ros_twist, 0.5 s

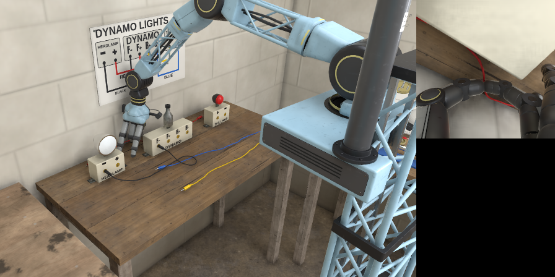R 880 200 882, 8 8 -99, -62 79 2, 0, tips 0 -13 158, 30 103 173, 0 5 161, -30 100 174. Base. Camera -369 865 1692, 66 -56 -50, -64 -77 3

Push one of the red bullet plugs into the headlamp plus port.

twist: {linear: {x: 0.000, y: 0.001, z: 0.030}, angular: {x: 0.00, y: 0.00, z: 0.00}}
gripper: {position: 0.000}
thumb: {thumb_x: 0.000, thumb_y: -0.006, thumb_z: 0.004}
index: {index_x: 0.000, index_y: -0.001, index_z: -0.001}
middle: {middle_x: 0.000, middle_y: 0.010, middle_z: 0.008}
ring: {ring_x: 0.000, ring_y: 0.000, ring_z: -0.003}
cmd_vel: {linear: {x: 0.000, y: 0.000}, angular: {z: 0.000}}
